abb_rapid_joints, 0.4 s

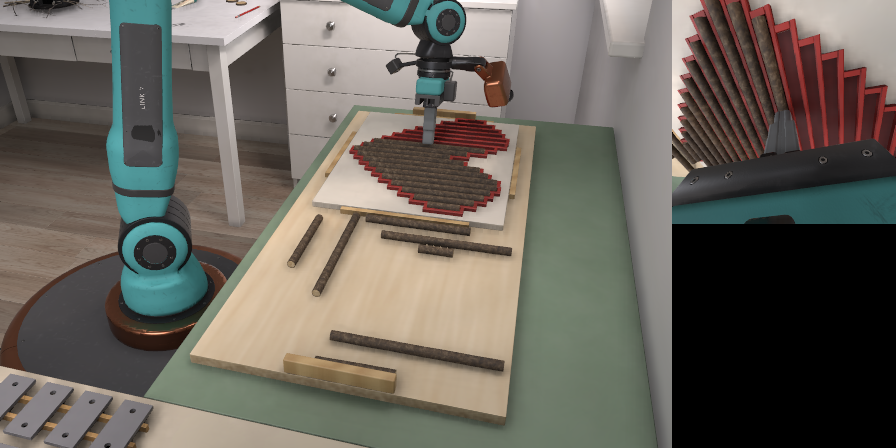R joints -9 2 115 -11 69 34, 618 46 52, -7 -19 -98, 34 92 -20, 0. Camera 371 -1155 603, 4 85 -52, 100 -6 -2
MoveAbsJ [-8.6,2.3,114.8,-10.7,68.6,33.5], vmax, fine, tool0;
g_MoveTo 0.0;

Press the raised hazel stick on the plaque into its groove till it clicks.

MoveAbsJ [-6.2,-0.1,115.0,-10.1,70.4,36.3], vmax, fine, tool0;
g_MoveTo 22.0;
